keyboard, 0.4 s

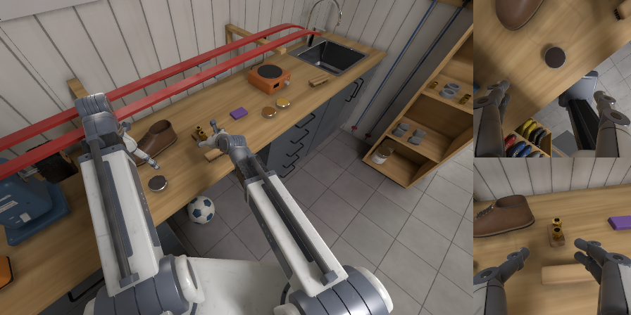R -121 652 607, -46 58 67, 82 0 57, 69, tips 0 -44 146, 12 42 147, -12 43 147. L -351 576 407, 0 100 0, 100 0 -5, 126, tips 0 75 145, 12 -74 147, -12 -74 147. Camera 791, 0 79 61, 100 0 0

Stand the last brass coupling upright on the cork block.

R> d8 r7 s17
